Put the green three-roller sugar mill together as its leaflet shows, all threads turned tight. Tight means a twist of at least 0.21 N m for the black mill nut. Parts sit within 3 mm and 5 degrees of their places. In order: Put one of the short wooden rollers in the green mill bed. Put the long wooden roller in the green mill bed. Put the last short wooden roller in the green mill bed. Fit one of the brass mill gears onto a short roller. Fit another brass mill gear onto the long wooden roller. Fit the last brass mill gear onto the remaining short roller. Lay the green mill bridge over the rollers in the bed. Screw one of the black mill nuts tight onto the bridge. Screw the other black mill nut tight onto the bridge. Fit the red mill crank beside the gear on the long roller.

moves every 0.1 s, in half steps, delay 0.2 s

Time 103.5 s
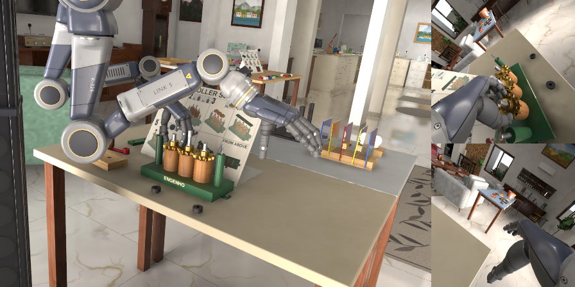C517 R544558437534594499587468463096t515488623i521606624m504606625r487607622l472604602e438561439 L476587532500600501409500541042t515482625i523425625m507424625r490460566l479461560e381559532

L508454552500508492500
L485466567503512486500
L458480576505514480500
L436498577509516478500
L423512573513516477500
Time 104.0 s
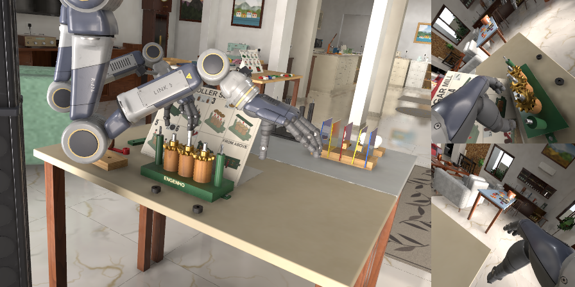C517 R544558437534594499587468463096t515488623i521606624m504606625r487607622l472604602e438561439 L476576543506600501412505546072t515496625i524410625m507409625r490460566l479461560e388560532

L421522568519516479500
L421528564523514483500
L421534562522514493500
L423538561522514503500
L425540561518510509500
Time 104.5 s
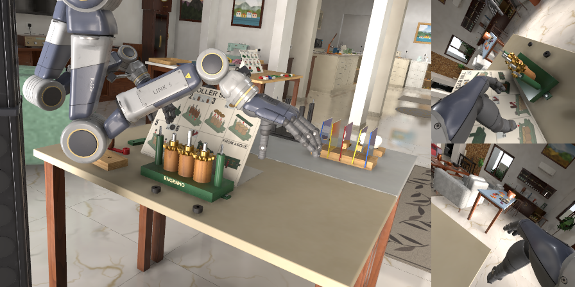C517 R544558437534594499587468463096t515488623i521606624m504606625r487607622l472604602e438561439 L457579564527595513421515560072t515497625i524410625m507409625r490460566l479461560e378557521

L427540563516506511500
L431542563513502513500
L437546565509500514500
L447548574503498516500
L458550580495498518500
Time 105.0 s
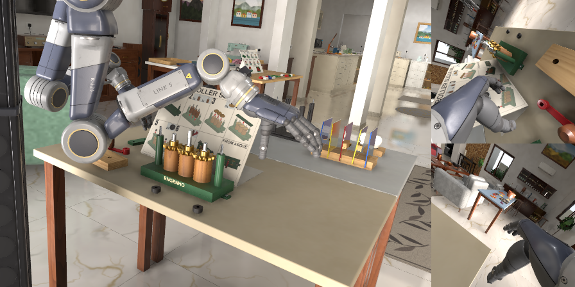C517 R544558438534594499587468463096t515488623i521606624m504606625r487607622l472604602e438561439 L437590582523594526426499567072t515497625i524410625m507409625r490460566l479461560e383558520

L482546583487498515500
L510540587481498513500
L540528586479500513500
L562516583479500513500
L570506581479500511500
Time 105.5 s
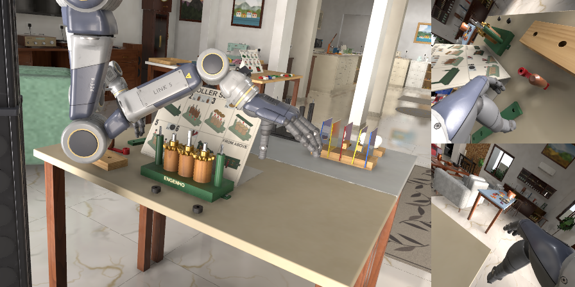C517 R544558438534594499587468463096t515488623i521606624m504606625r487607622l472604602e438561439 L429604604510598519426495567072t515497625i524410625m507409625r490460566l479461560e408560541

L569502577481500511500
L555500563490500508500
L538500546496500504500
L517500523
L504498504
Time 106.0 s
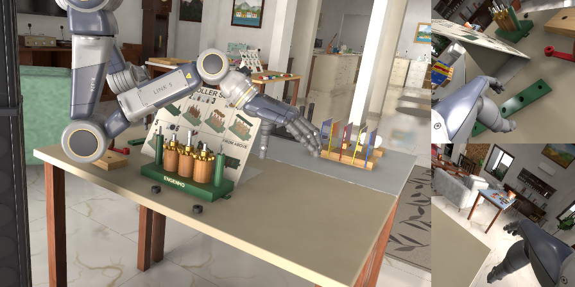C517 R544558438534594499587468463096t515488623i521606624m504606625r487607622l472604602e437561439 L446607625500600500426500568072t515497625i524410625m507409625r490460566l479461560e425547571

hold
hold
hold
hold
L500500498
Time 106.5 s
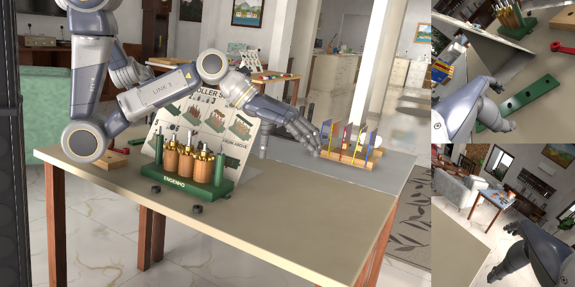C517 R544558438534594499587468463096t515488623i521606624m504606625r487607622l472604602e437561439 L448607628500600500426500568072t515497625i524410625m507409625r490460566l479461560e425544575

hold
hold
L500498498
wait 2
L502514498t500496500i500506500m500505500
L504530496
L502534496t500496500i500506500m500505500
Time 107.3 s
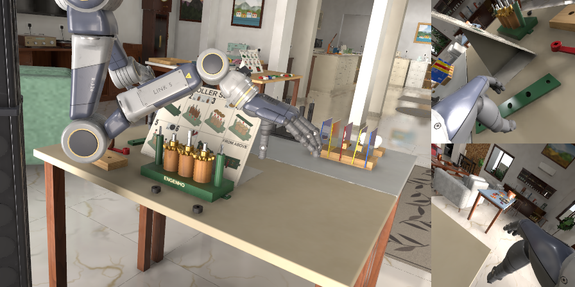C517 R544558438534594499587468463096t515488623i521606624m504606625r487607622l472604602e437561439 L449607628500600500426500568072t515497625i524410625m507409625r490460566l479461560e425544575

L502528498t500496500i500506500m500505500
L500516500t500496500i500505500m500505500
Lt500496500i500505500m500505500
Lt500496500i500505500m500505500
Lt500496500i500505500m500505500
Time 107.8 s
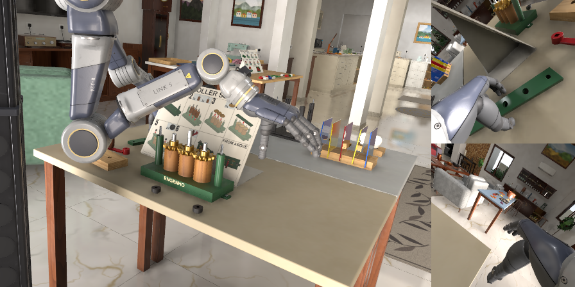C517 R544558438534594499587468463096t515488623i521606624m504606625r487607622l472604602e437561439 L450615628500600500426500567058t515491625i523419625m507417625r490460566l479461560e424543577

Lt500496500i500505500m500505500
Lt500496500i500505500m500505500
Lt500496500i500504500m500505500
Lt500495500i500504500m500505500
Lt500495500i500504500m500505500
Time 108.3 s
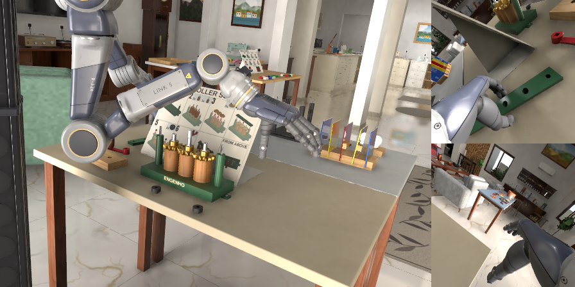C517 R544558438534594499587468463096t515488623i521606624m504606625r487607622l472604602e437561439 L449615628500600500426500568045t515485625i523426625m507424625r490460566l479461560e424543577

Lt500495500i500501500m500505500
Lt500495500i500499500m500505500
Lt500494500m499500500
Lt500495500
Lt500492498i500504499m499505498
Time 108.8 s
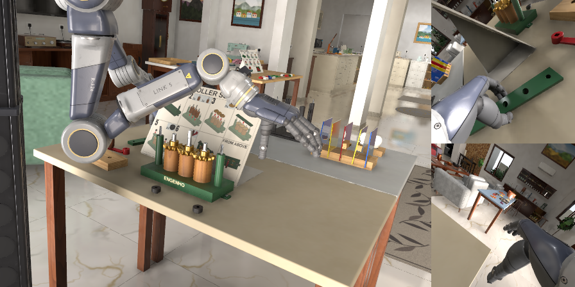C517 R544558438534594499587468463096t515488623i521606624m504606625r487607622l472604602e437561439 L450615628500600500426500568035t515479625i524429625m507430626r490460566l479461560e424543577

Lt502478494i499512498m500513496r500499498l500500498
Lt504466487i498519495m500521492r500500497l501500497
Lt504463485i498519494m499521491
Lt504462484i498519494m499521491r500500497l501499497
L498494498r500500497
